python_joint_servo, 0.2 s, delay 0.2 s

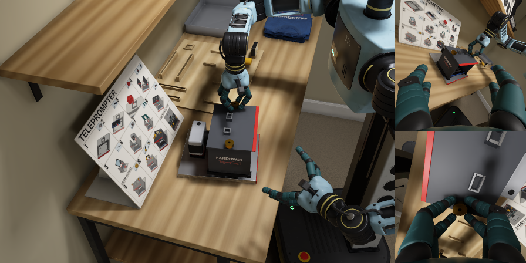R joints 74 28 -78 108 78 -98 70, 411 -52 166, 0 0 -100, 99 12 0, 14, tips 19 -15 131, 19 15 131, -19 15 131, -19 -15 131. L joints 87 124 -120 125 -13 54 -173, 314 292 214, 48 -85 -20, -68 -51 53, 112, tips 19 66 131, 19 -66 131, -19 -66 131, -19 66 131. Torso joints 703. Base. Camera 521 958 1024, 1 -72 -69, -100 3 -5
right.servo_j([1.300, 0.497, -1.364, 1.887, 1.365, -1.711, 1.229])
right.gripper.move(0.014)
right.move_thumb(0.019, -0.015, 0.131)
right.move_index(0.019, 0.015, 0.131)
right.move_middle(-0.019, 0.015, 0.131)
right.move_ring(-0.019, -0.015, 0.131)
left.servo_j([1.517, 2.158, -2.091, 2.183, -0.225, 0.940, -3.013])
left.gripper.move(0.112)
left.move_thumb(0.019, 0.066, 0.131)
left.move_index(0.019, -0.066, 0.131)
left.move_middle(-0.019, -0.066, 0.131)
left.move_ring(-0.019, 0.066, 0.131)
torso.move(0.703)
base.move(0.000, 0.000, 0.000)

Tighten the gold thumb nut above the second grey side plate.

right.servo_j([1.346, 0.507, -1.412, 1.890, 1.397, -1.670, 0.289])
left.servo_j([1.517, 2.159, -2.090, 2.184, -0.225, 0.940, -3.012])
left.move_ring(-0.019, 0.065, 0.131)
